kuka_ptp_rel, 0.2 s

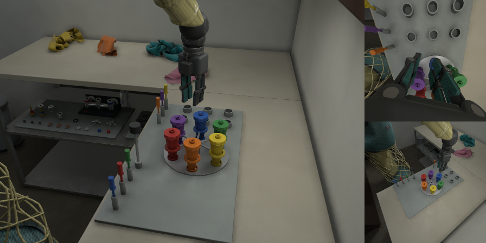R joints 128 21 25 93 -46 -50 2, 809 -209 153, 0 -1 -100, 53 -85 0, 30. Torso joints 655. Camera 392 -1030 627, 36 77 -53, 91 -42 0

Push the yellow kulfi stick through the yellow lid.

PTP_REL {A1 -0.02, A2 -3.42, A3 1.24, A4 0.27, A5 1.35, A6 0.50, A7 2.69}
